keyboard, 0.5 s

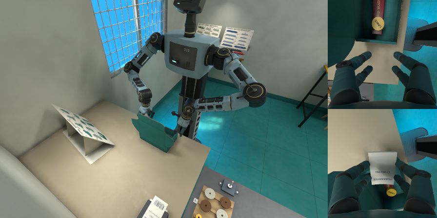R -132 778 775, -7 100 5, 81 2 58, 53, tips 19 -34 131, 19 35 131, -19 35 131, -19 -34 131. L 106 749 630, -17 98 4, 48 4 87, 46, tips 19 31 131, 19 -31 131, -19 -31 131, -19 31 131. Base. Camera 1711, 0 67 75, 100 0 0

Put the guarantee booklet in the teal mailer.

R> d55 f41 s60 k2 q16 l4 x15 L> d1
